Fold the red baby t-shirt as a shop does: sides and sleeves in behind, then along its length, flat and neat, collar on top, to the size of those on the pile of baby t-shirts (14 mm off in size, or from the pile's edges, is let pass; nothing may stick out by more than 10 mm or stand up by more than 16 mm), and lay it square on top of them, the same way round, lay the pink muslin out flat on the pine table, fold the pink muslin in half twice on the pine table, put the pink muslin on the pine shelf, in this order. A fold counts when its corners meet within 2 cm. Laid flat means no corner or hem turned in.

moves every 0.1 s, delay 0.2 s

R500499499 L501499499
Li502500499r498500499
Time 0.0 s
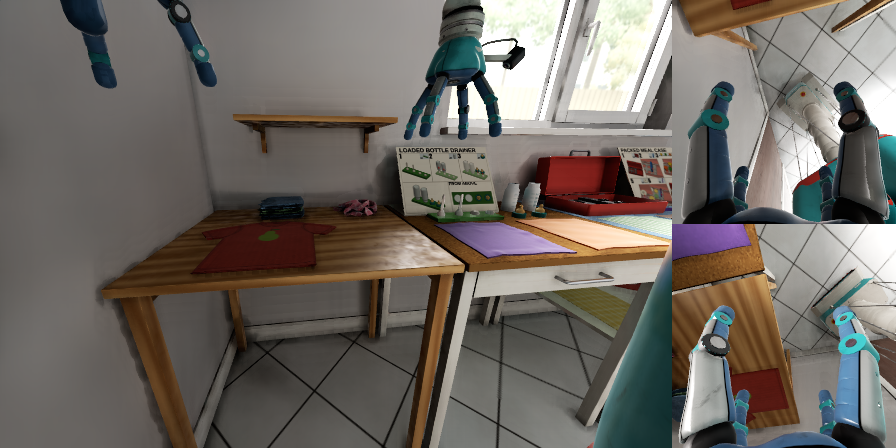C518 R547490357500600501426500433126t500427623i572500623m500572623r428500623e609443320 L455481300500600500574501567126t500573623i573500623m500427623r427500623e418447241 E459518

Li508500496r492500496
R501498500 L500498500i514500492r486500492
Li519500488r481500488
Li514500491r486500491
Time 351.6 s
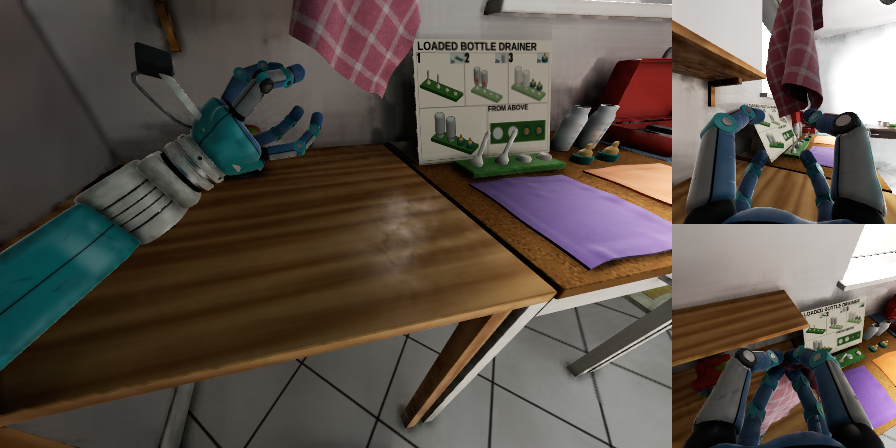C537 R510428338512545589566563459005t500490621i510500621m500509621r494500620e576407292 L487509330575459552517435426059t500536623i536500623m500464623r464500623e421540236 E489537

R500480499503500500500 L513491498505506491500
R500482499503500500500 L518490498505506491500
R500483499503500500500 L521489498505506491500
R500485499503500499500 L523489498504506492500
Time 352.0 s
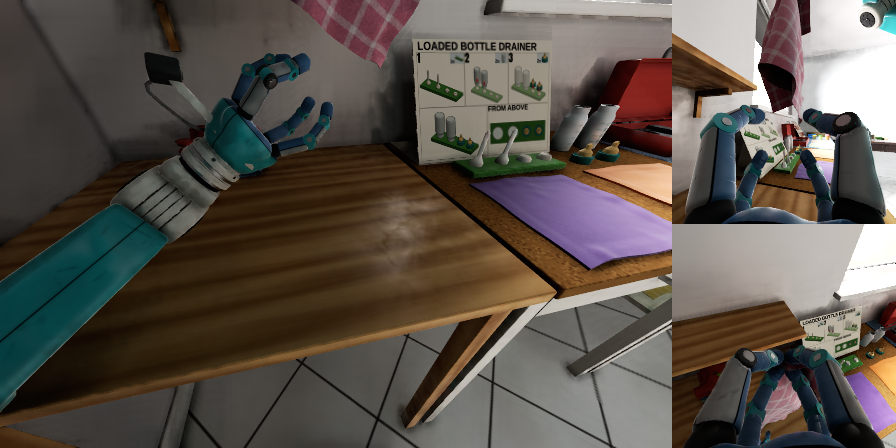C537 R510420338512541590566565462005t500490621i510500621m500509621r494500620e575405290 L491506330574448543503439421059t500536623i536500623m500464623r464500623e428541238 E489537

R500488499 L522489498504505493500
R500490499501500500500 L517491499503504495500
R500493499501500500500 L511493499502502497500
hold
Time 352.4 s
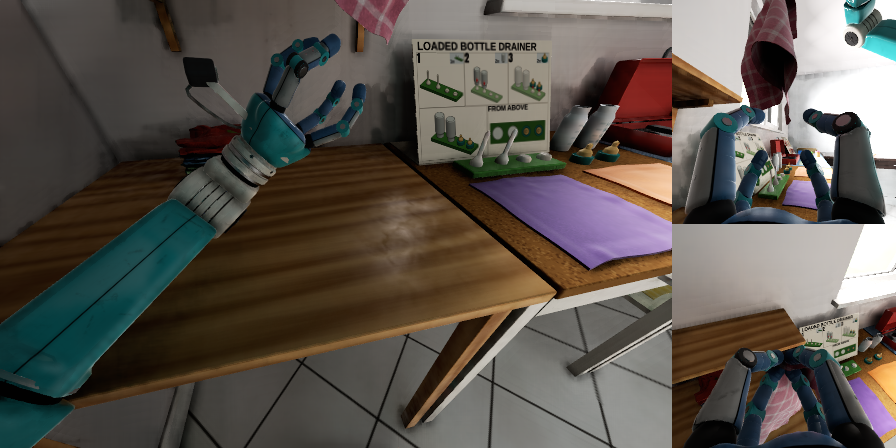C537 R510415338513538592567565464005t500490621i510500621m500509621r494500620e575403289 L500502329571437533490445417059t500536623i536500623m500464623r464500623e439539242 E489537

L501498499
R500498499 L500498499500500500500
hold
hold
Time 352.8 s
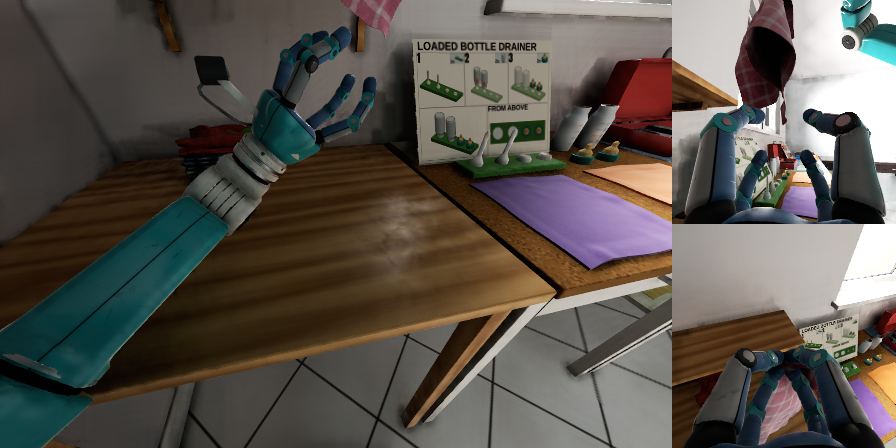C537 R510414338513537592567565464005t500490621i510500621m500509621r494500620e575403288 L502501329570436532488446417059t500536623i536500623m500464623r464500623e442538243 E489537

hold
hold
hold
hold
hold
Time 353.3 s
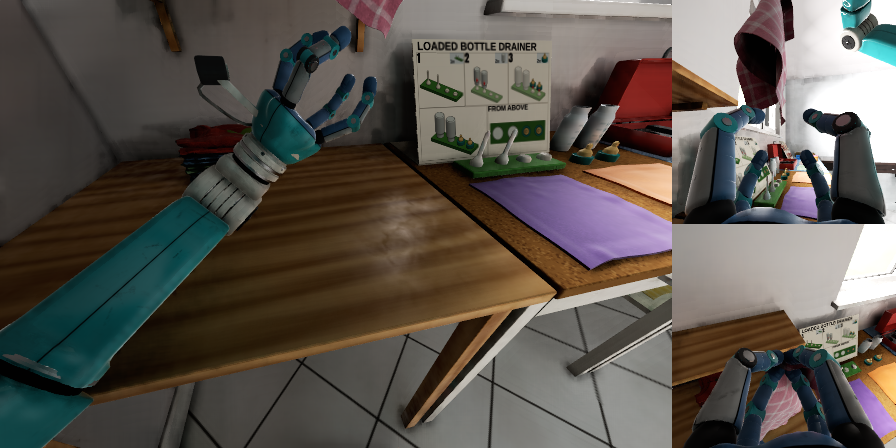C537 R510414338513537592567565464005t500490621i510500621m500509621r494500620e575403288 L502501329570436532488446417059t500536623i536500623m500464623r464500623e442538243 E489537

hold
hold
hold
hold
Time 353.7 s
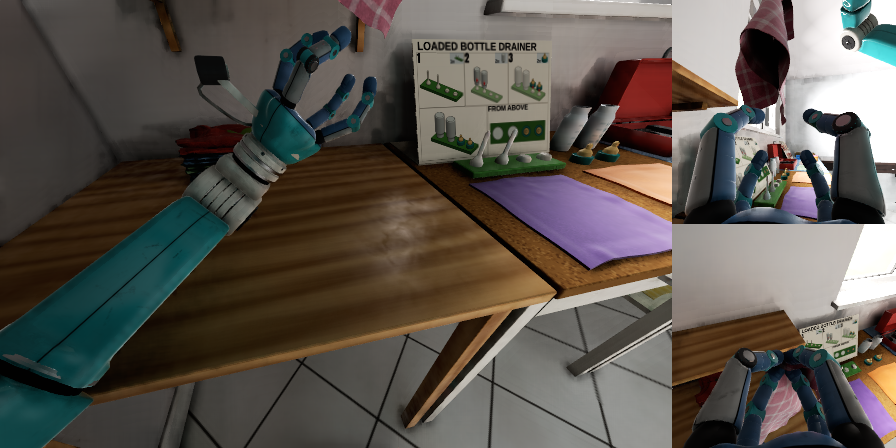C537 R510414338513537592567565464005t500490621i510500621m500509621r494500620e575403288 L502501329570436532488446417059t500536623i536500623m500464623r464500623e442538243 E489537

hold
Le495499503
L500499500e490498505
Le489498505
L502497500500500499500t500498499i497500499m500503499r503500499e492498505
L504494501t500493499i491500498m500510498r510500498e497497506
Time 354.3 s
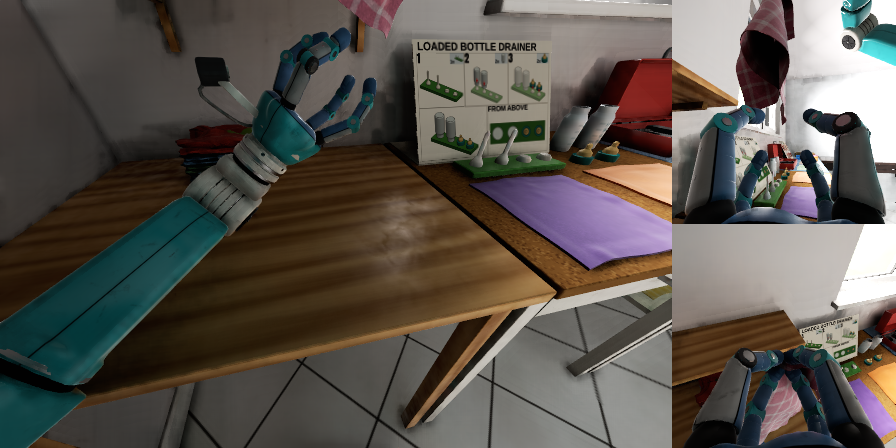C537 R510414338513537592567565464005t500490621i510500621m500509621r494500620e575403288 L502501329570436532488446417059t500536623i536500623m500464623r464500623e439537244 E489537

L507492502501500498500t500498500i497500500m500503500r503500500e504496506
L510490502502500496500t500493499i491500498m500509498r510500498
L512489503502500496500t500501501i502500501m500497501r497500501
L511488504502500496500i503500501e509493510
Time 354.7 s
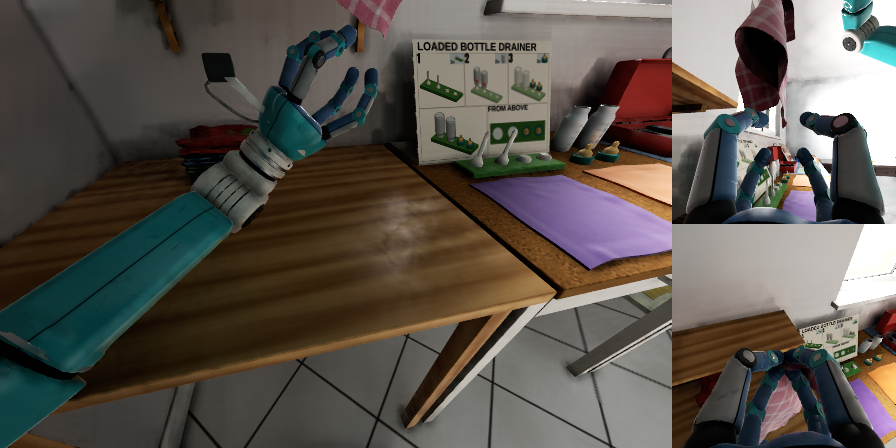C537 R510414338513537592567565464005t500490621i510500621m500509621r494500620e575403288 L504499330568434531486447416049t500532623i531500622m500469622r470500623e438536247 E489537

L510488504502500496500e504492512
L510488503501500497500e503492512
L510488503501500498500e503492510
L510488503e502493509
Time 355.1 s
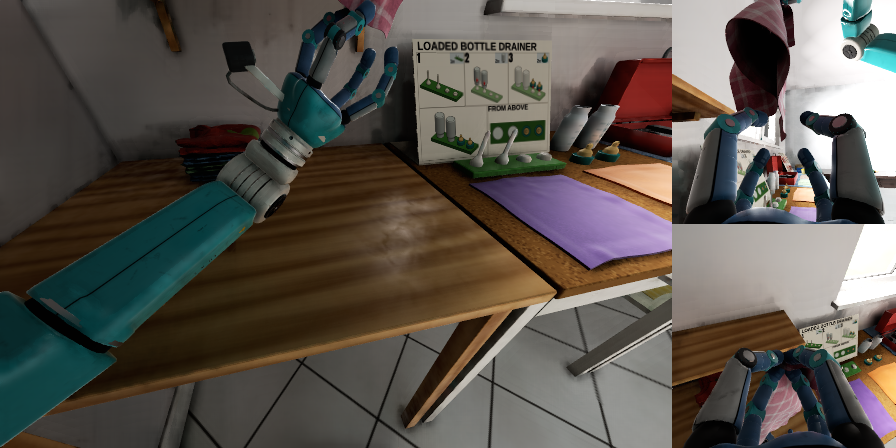C537 R510414338513537592567565464005t500490621i510500621m500509621r494500620e575403288 L509495332564429529483450415051t500532623i532500623m500467623r468500623e442533251 E489537

L508490503e502495507
L506492502
L504494500
hold
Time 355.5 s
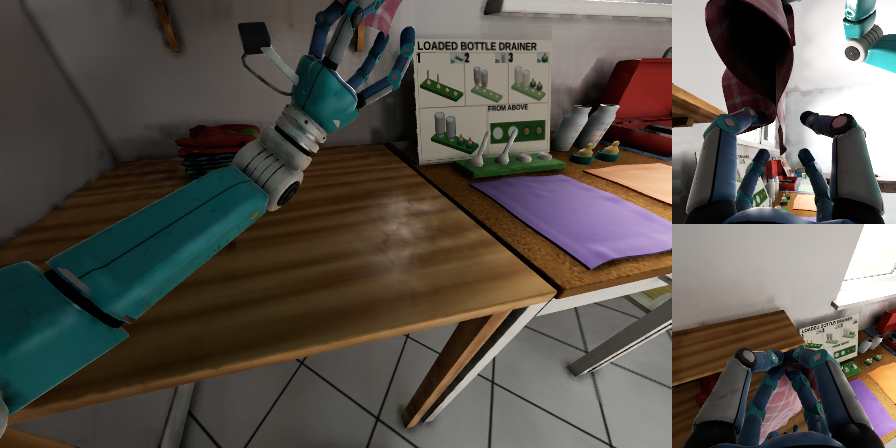C537 R510414338513537592567565464005t500490621i510500621m500509621r494500620e575403288 L512491333563428528483451415052t500532624i533500623m500467623r467500623e443530254 E489537

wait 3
Lt500496500i497500500m500503500r504500500
Lt500494500i495500500m500505500r505500500
Lt500494500m500505500r505500500
Lt500494500i495500500m500505500r505500500
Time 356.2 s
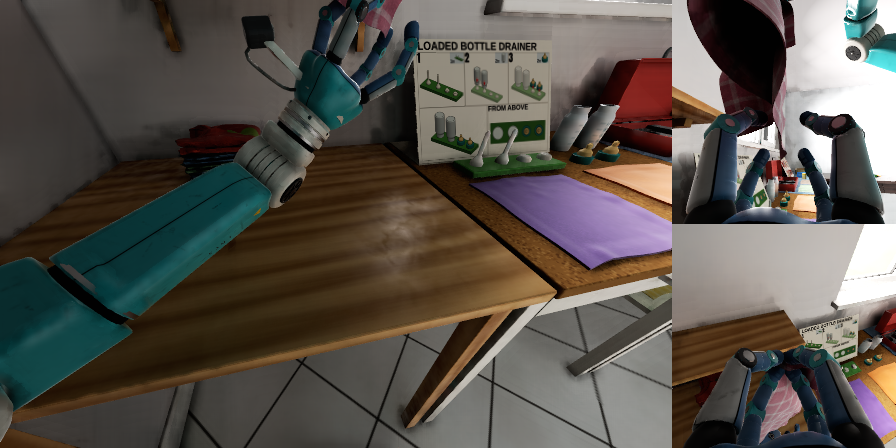C537 R510414338513537592567565464005t500490621i510500621m500509621r494500620e575403288 L513490333563428529483451415049t500530624i532500623m500468623r469500623e444530255 E489537

Lt500494500i495500500m500505500r505500500
Lt500494500i495500500m500505500r505500500
Lt500494500i495500500m500505500r505500500
Lt500494500i495500500m500505500r505500500
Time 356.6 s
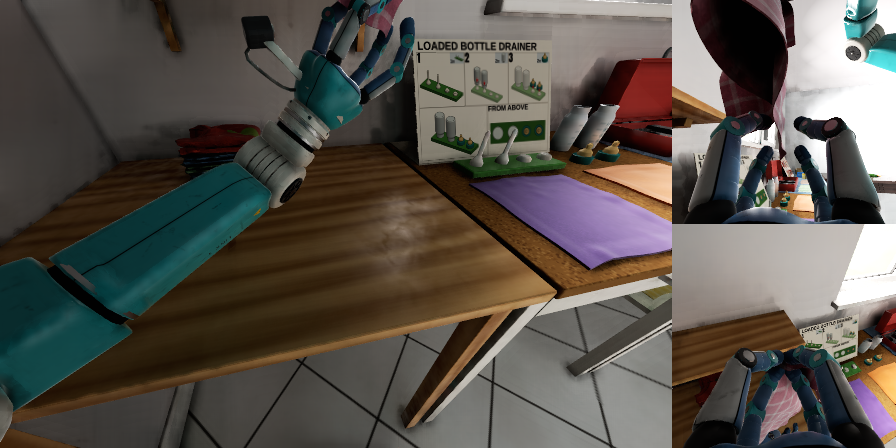C537 R510414338513537592567565464005t500490621i510500621m500509621r494500620e575403288 L513490333563428529483451415035t500523624i526500623m500474623r475500623e444530255 E489537

Lt500494500i495500500m500505500r505500500
Lt500494500i495500500m500505500r506500500
Lt500494500i495500500m500505500r506500500
Lt500494500i495500500m500505500r506500500
